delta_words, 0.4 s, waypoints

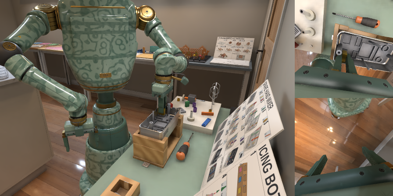R -281 509 679, 0 100 0, 96 0 29, 110. L 64 350 720, 0 100 0, -45 0 -89, 13. Base. Camera 1283, 0 38 92, 100 0 0

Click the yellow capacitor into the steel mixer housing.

R right 0 L down 10 away 1 close 12 B500500500
